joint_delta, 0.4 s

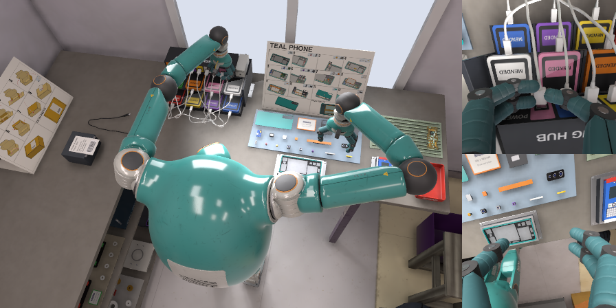R joints 83 102 -77 126 -78 79 -38, 327 -371 195, -1 0 -100, -19 -98 0, 85, tips 0 -51 146, 12 50 147, -12 50 147. L joints 91 24 -66 39 -101 93 116, 612 118 142, 0 6 -100, 12 99 6, 7, tips 0 15 130, 12 -8 130, -12 -11 131. Torso joints 486. Base. Camera -357 -240 1348, 44 18 -88, 21 -97 -9

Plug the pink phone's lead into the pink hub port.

R499495499495500501499499t500500499i500500500m500500500 L486517531491527476466493t500485491i500513494m500511494 B500500500
